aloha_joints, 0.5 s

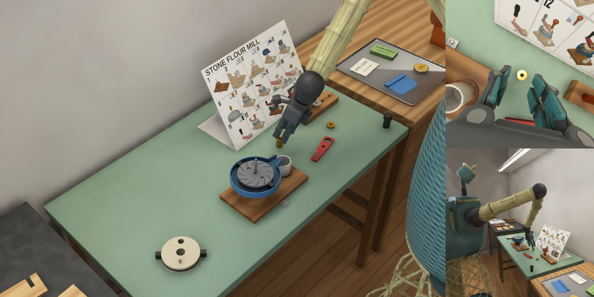R joints 122 39 25 125 60 41 96, 645 -251 79, 32 -2 -95, -5 -100 1, 44. Torso joints 735. Base. Camera 116 1023 1299, 38 -62 -69, -87 -49 -3
[2.136, 0.684, 0.444, 2.182, 1.052, 0.715, 1.683, 0.39, 0.735, 0.000, 0.000, 0.000]

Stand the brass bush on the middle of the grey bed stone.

[2.065, 0.677, 0.452, 2.129, 1.005, 0.697, 1.700, 0.39, 0.735, 0.000, 0.000, 0.000]
